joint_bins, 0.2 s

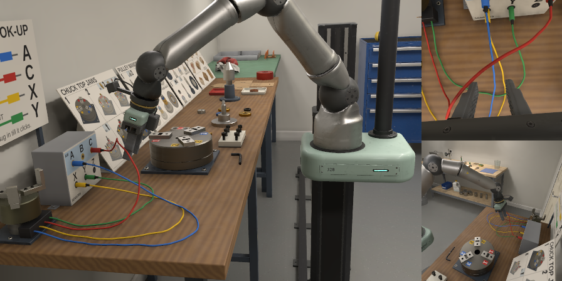R joints 50 35 -1 84 -17 46 49, 408 -527 140, 0 -34 -94, -100 0 1, 40. Torso joints 507. Camera 1409 -103 484, -93 -20 -29, -20 98 -5

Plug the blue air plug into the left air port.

126 121 131 141 134 130 129 92 128
